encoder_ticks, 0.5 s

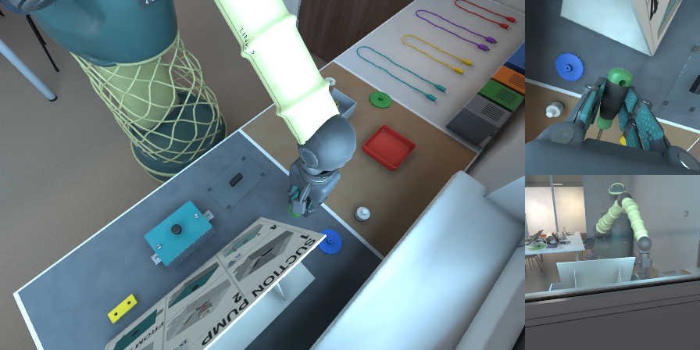R joints 126 -9 -11 77 18 -51 87, 900 -216 86, 0 0 -100, -99 14 0, 32. Torso joints 530. Camera 960 -454 645, -28 37 -89, 80 60 -1
3480,1949,1921,2920,2252,1464,3037,32,530

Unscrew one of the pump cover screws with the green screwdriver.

3568,1927,1895,3077,2232,1520,3016,22,530
